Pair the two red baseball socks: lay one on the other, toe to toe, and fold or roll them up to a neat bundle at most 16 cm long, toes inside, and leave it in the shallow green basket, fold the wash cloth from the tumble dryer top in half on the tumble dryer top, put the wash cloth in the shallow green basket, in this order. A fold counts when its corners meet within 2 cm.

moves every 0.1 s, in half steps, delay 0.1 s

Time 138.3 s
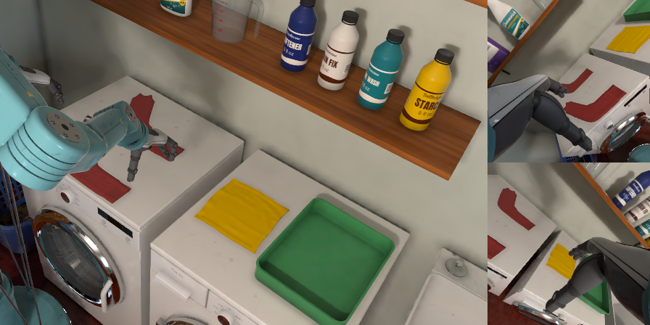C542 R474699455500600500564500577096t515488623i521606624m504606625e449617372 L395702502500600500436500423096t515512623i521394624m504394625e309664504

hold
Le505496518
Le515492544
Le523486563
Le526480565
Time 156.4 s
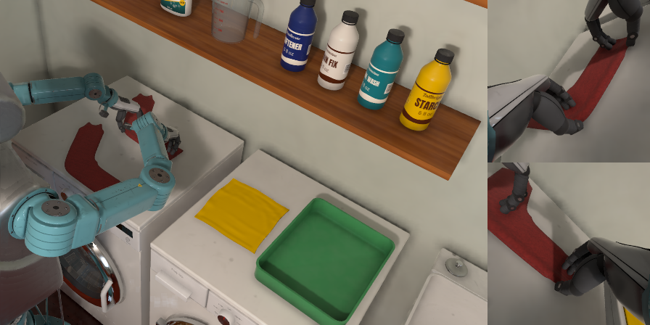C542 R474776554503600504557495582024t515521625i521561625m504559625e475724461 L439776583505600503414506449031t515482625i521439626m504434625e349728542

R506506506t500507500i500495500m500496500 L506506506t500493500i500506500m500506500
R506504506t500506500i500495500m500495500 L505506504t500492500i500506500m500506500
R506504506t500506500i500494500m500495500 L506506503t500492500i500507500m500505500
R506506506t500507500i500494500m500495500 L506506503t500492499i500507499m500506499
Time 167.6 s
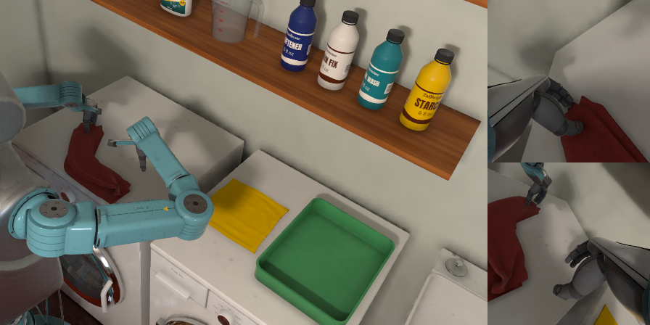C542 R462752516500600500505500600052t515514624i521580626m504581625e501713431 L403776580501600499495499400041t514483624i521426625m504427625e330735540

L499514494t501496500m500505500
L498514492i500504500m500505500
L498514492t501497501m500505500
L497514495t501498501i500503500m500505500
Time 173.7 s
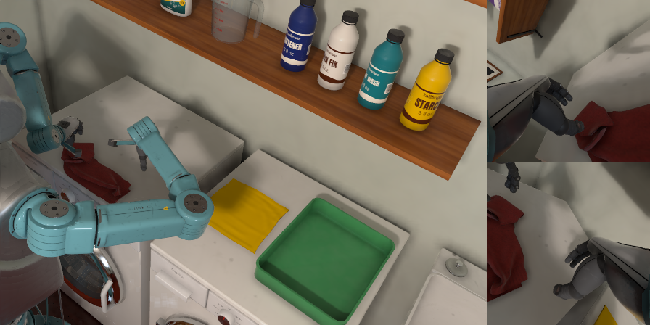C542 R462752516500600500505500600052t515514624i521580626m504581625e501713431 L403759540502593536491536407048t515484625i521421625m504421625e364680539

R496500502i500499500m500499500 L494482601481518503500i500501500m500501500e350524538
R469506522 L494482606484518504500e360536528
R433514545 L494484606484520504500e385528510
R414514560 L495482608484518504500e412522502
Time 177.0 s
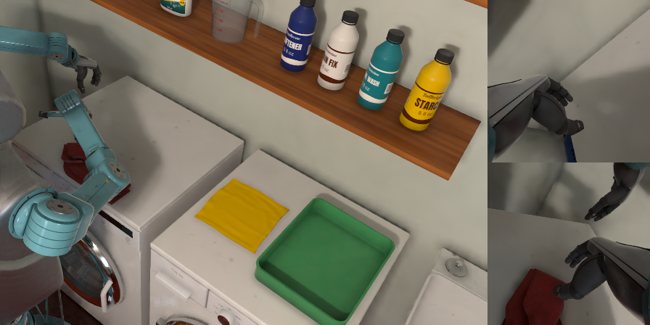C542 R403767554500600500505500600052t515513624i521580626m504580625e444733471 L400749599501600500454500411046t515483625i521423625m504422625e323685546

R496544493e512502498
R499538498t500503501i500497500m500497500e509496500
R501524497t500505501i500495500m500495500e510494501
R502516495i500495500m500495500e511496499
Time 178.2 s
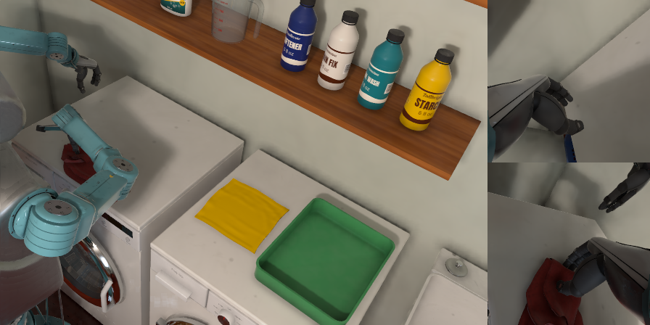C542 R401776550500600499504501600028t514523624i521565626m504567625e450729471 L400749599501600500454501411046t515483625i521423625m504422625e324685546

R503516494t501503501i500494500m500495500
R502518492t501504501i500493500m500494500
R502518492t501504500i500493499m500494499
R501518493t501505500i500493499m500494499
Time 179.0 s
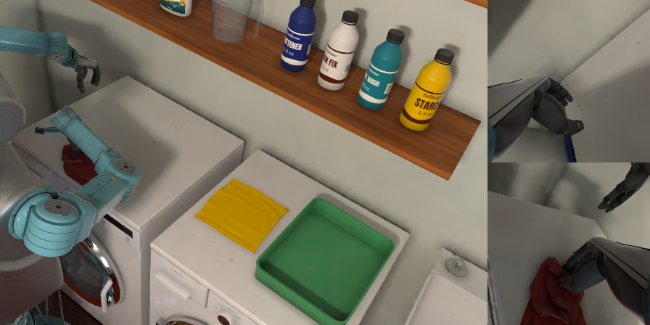C542 R401775547500600500504500600008t514531624i521553626m504555626e452730470 L400749599501600500454501411046t515483625i521423625m504422625e323685546

R501518490
R501516490i500498499
R501514493t501512497i499489496m500495497
R501508493500498500500t503525491i498480491m501491494
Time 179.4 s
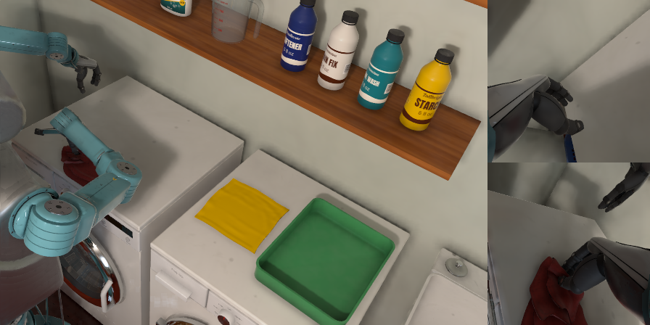C542 R401776546500600500504500600007t515531623i522553626m504551626e452731470 L400749599501600500454501411046t515483625i521423625m504422625e323685546

R500488484506492499500t504534485i497474487m501488492
R502466474512486501500i497475487
R504454470516482500500i498475487m500488493
R505456468514478501500t505534485i497474487m500487493
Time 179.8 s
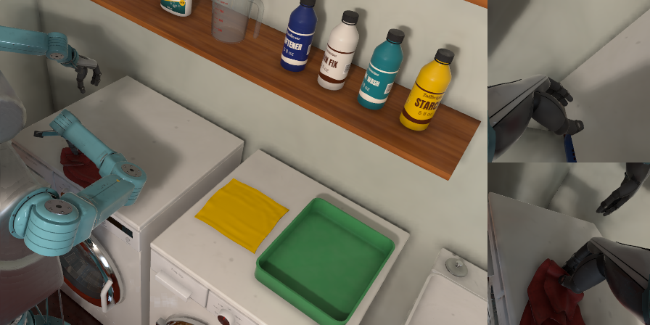C542 R401772543500600504499496600003t515533623i521550626m505551625e457731468 L400749599501600500454500411046t515483625i521423625m504422625e323685546

R507468467514472504500e555494472
R510480465514468504500m498486493e560496468
R511484462514468504500t504536484i496475486m498486493
R511486462514466504500m499485492
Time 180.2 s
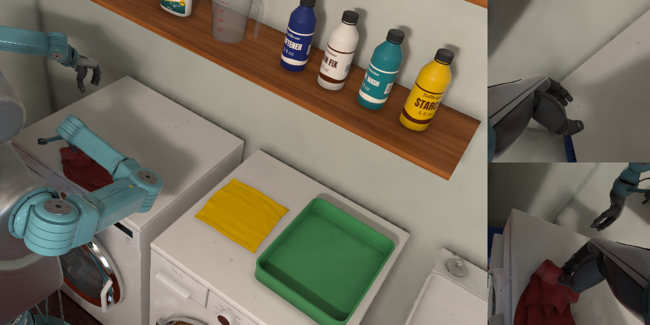C542 R403765535495599516477483596002t515532624i522549625m505550626e472730460 L400749599501600500454500411046t515483625i521423625m504422625e323685546

R511486462512466505500
R514488463512466505500
R519494464512468505500t504536483
R526504468511468508500
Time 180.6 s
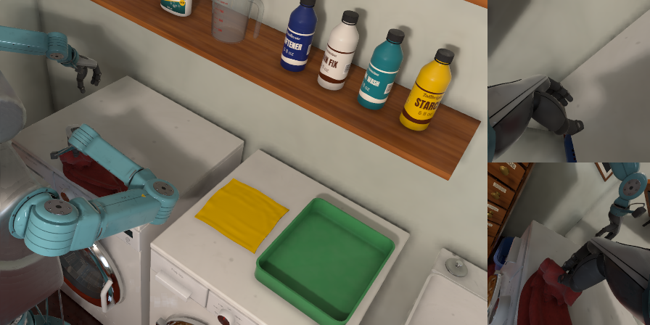C542 R405762529488597523458474587001t516533624i522551626m503548626e480730454 L400749599501600500454501411046t515483625i521423625m504422625e323685546

R532514471509468509500i496473485
R538520473509466509500
R540522474510466510500e544460460
R543522474508468511500e539452467
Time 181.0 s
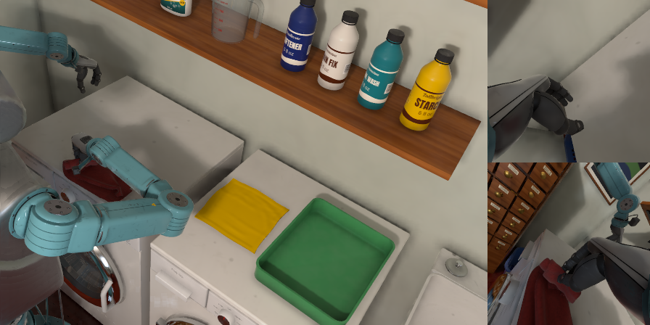C542 R411764522477594526440465572001t517534624i522551626m503547625e490728443 L400749599501600500454500411046t515483625i521423625m504422625e323685546

R542520477507472510500e527474470
R538520482508476507500e511518467
R526514486507482505500t501531486i497476488m502492494e502538470
R513502491505490504500t499511495i499496497m500508499e499524482
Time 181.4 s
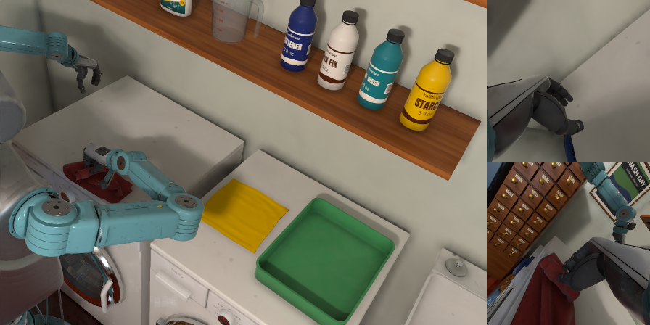C542 R419768517466590526429457556000t518534624i522552626m503547625e496724436 L400749599501600500454500411046t515483625i521423625m504422625e323685546

R504496495501496502500t497488501i500520501m500530503
R503494496t497479501i500523500m500530501
R504494498t497475501i500528498m501524499
R505494497t499486500i500515498m501510498
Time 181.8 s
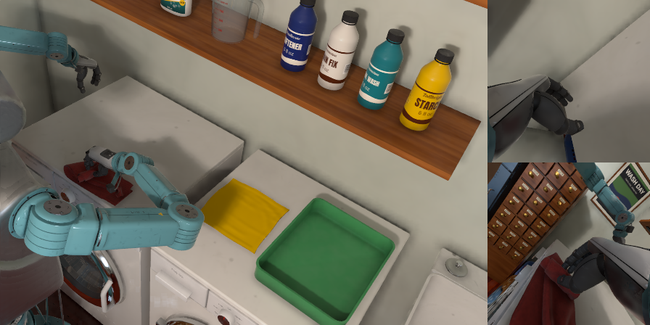C542 R421768516463589526428454552028t516526624i521566627m504571627e496726433 L400749599501600500454500411046t515483625i521423625m504422625e323685546

R504494495t500495500i500506499
R503494496
R505482497497500495500t500501500
R511460494492500489500
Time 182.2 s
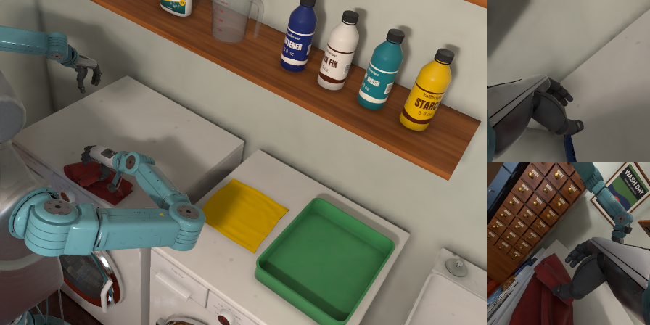C542 R422766515463589526428454552054t515512624i521581625m504581625e497726433 L400749599501600500454500411046t515483625i521423625m504422625e323685546

R505452497487500484500
R489460508484502479500
R465476528480506476500t500499500i500501500m500501500
R446490547479510473500e447424599
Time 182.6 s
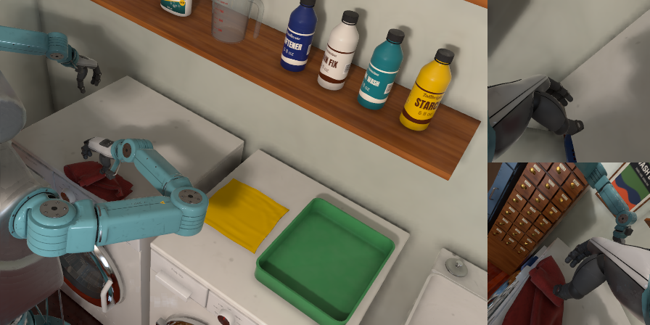C542 R422758516476595517423470557053t515513624i521580625m504581625e496710442 L400749599500600500454501411046t515483625i521423625m504422625e324685546

R435500556477510469500e423432610
R430504560477512469500e402446608
R442504548482510476500e415466578
R469502523e456482535
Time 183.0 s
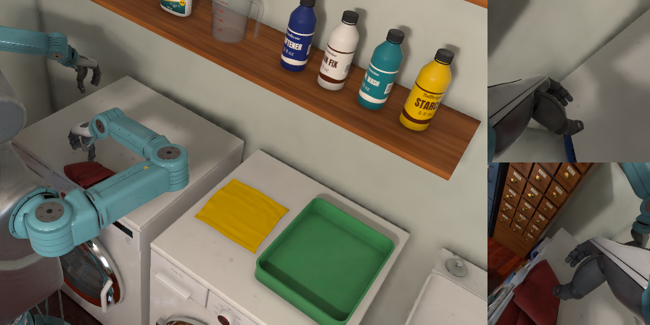C542 R411758525495600503424494565054t515512624i521581625m504581625e483700459 L400749599500600500454500411046t515483625i521423625m504422625e323685546

hold
hold
hold
R504524498
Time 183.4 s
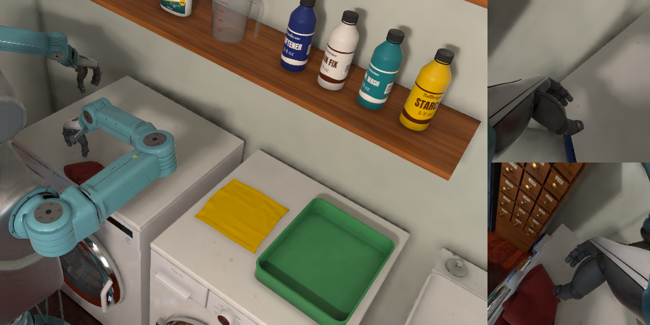C542 R407758528500600500425500566054t515512624i521581625m504581625e477697464 L400749599501600500454500411046t515483625i521423625m504422625e324685546

R508548498
R511556499
R508552498
R505548497
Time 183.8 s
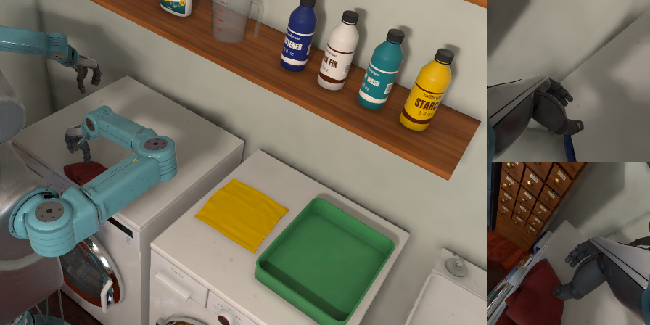C542 R408766528500600500425500566054t515512624i521581625m504581625e477702464 L400749599501600500454500411046t515483625i521423625m504422625e324685546

R504542498
R503536501
R500532500t500503500i500497500m500497500
R503524496t500505500i500495500m500495500e498506501
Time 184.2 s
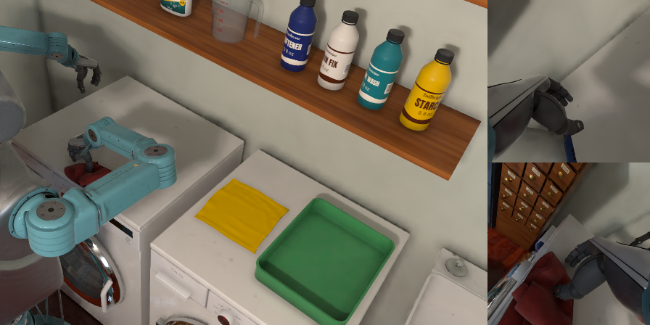C542 R409774528500600500425500566054t515512624i521581625m504581625e477708464 L400749599501600500454500411046t515483625i521423625m504422625e323685546

R506524494i500495500
R509522495i500495500m500495500
R509522495t501505500i500496500m500495500
R508522493t501504501i500496500m500495500
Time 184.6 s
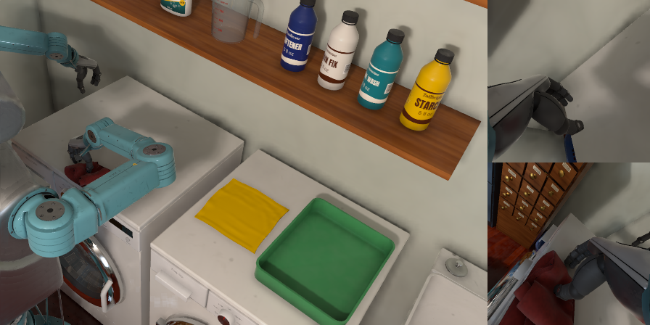C542 R409775527501600500425501566047t514514624i521576625m505576625e477707464 L400749599501600500454501411046t515483625i521423625m504422625e324685546

R508522493t500504501i500496500m500495500
R508522493t500504501i500496500m500495500
R508522493i500496500m500495500
Rt501503500i500496500m500495500
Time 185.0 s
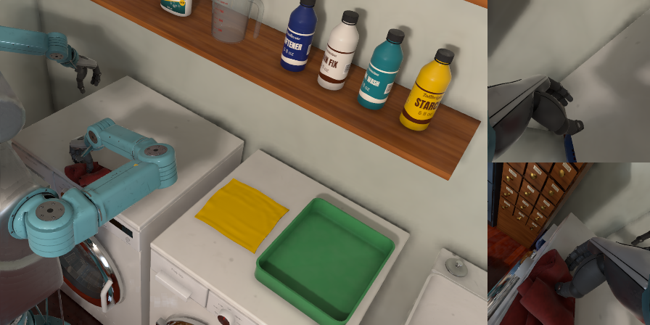C542 R410775526501600500425501566036t515519624i521571625m505570625e478706463 L400749599501600500454501411046t515483625i521423625m504422625e324685546

R509522495t501503500i500496500m500495500
R508522493t501503501i500496500m500495500
R508522493i500496500m500495500
R508522493499500503500t500502501i500496500m499495500
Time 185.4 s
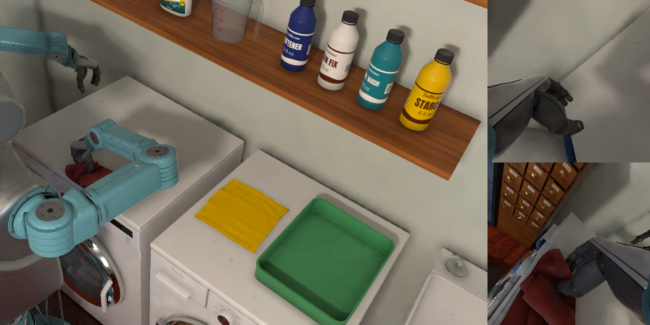C542 R411775526501600500425501566026t515524623i521566625m505563625e479706462 L400749599501600500454501411046t515483625i521423625m504422625e324685546

R508522493t500502501i500496500m499495500
R508522493t500502501i500495500m500495500
R508522493t500502501i500495500m500495500
R508522493t501502501i500494500m500495500
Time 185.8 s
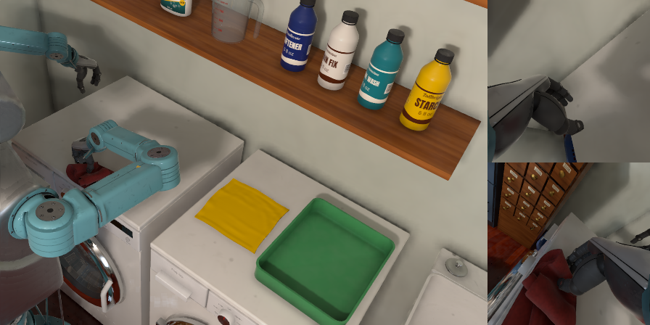C542 R412775525500600500425500566018t515528623i521562626m504558625e480707462 L400749599501600500454501411046t515483625i521423625m504422625e324685546

R508522493t501502501i500494500m500494500
R508522493t501503501i500493500m500494500
R510524493t501498501i500492499m500493499
R510524493i499491498
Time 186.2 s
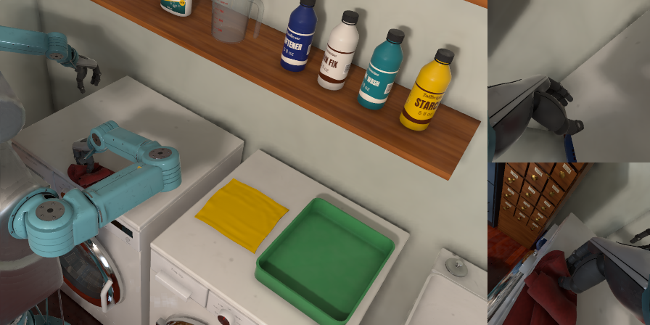C542 R413775524500600500425500566010t515531624i522558627m504554627e481706461 L400749599501600500454501411046t515483625i521423625m504422625e323685546

R510524493i499491498m501497498
Rt502512497i499489496m501493496
R508524493t503525491i498481491m501489494
Rt505534485i497475487m501485492
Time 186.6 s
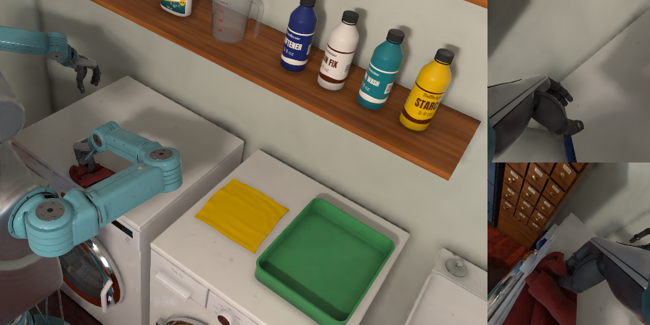C542 R413775524500600500425500566006t515532624i521553626m504552626e481707460 L399749599501600500454501411046t515483625i521423625m504422625e323685546

Ri497476487
hold
Rt505532485i497475487m501485492
R511504492501500502500
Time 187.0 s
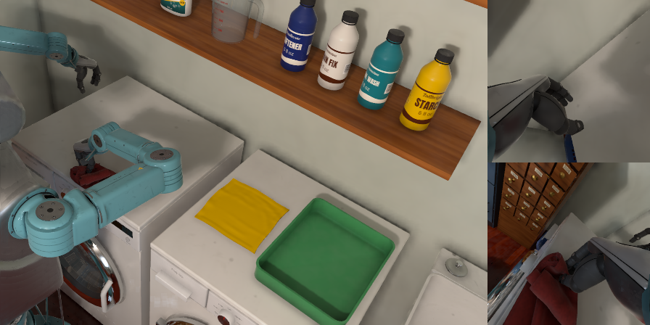C542 R413775524499600500425499566002t515535623i521552626m504551626e481707460 L400749599501600500454501411046t515483625i521423625m504422625e324685546

R517476486503498505500t505533485m501484492
R521454484507498508500
R520440482507498510500i497475487e536472465
R525440479509496513500i497474487m502483491
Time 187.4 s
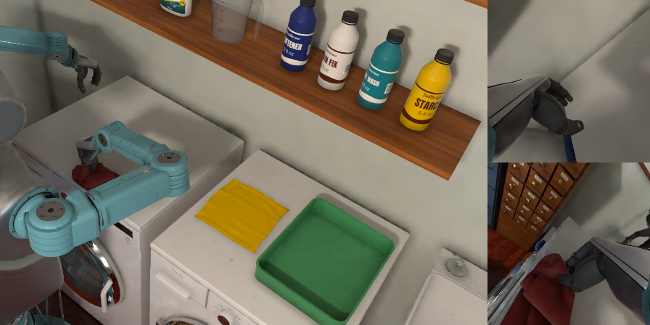C542 R417768521496600504425494565001t514535623i521552626m504551627e486705456 L400749599501600500454500411046t515483625i521423625m504422625e323685546

R537448476513494516500
R547458470514492517500t505534484
R550464466515490519500t505535484i496474487
R548478467514492517500i496474486
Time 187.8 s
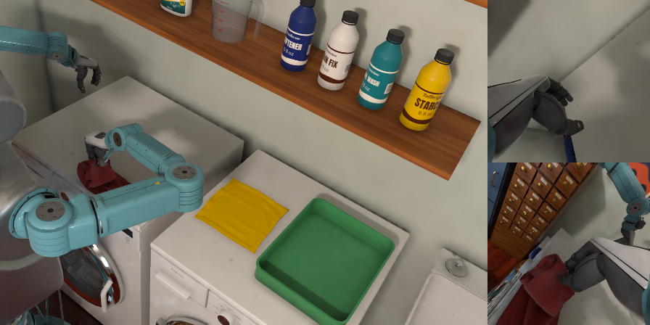C542 R424757516484598513423480561001t514535623i521551626m503550627e495704444 L400749599501600500454501411046t515483625i521423625m504422625e323685546

R546498471510494515500
R540516474508494514500t505536483i496474486
R535530476507494512500m503484490
R533536477508494511500
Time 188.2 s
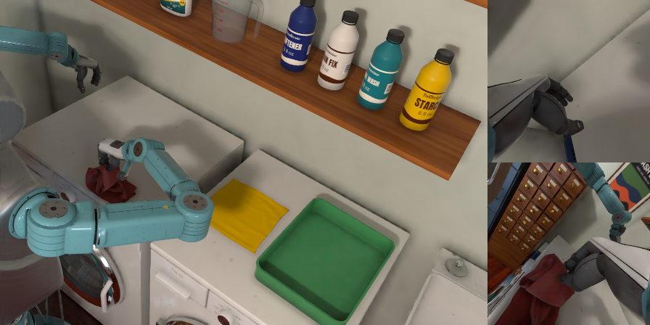C542 R433758510472594519423466555001t514535624i522551626m502550628e502712430 L400749599501600500454500411046t515483625i521423625m504422625e323685546

R533538477507494510500
R532538476506496511500
R531538478506496511500t505535484e497536461
R524528482507496508500t504529488i497479490m501488492e496524472
